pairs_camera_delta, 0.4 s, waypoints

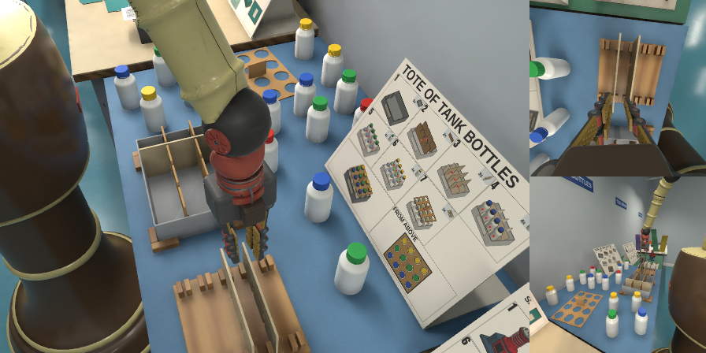R -33 118 737, 0 66 75, -89 35 -30, 24. Base. Camera 777, 0 -66 -75

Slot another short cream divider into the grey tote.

position x=+19 y=+31 z=-24 rotation rx=-0.6 ry=+5.6 rz=+5.9 grip=-1 | base forward=+0 left=+0 turn_left=+0.0
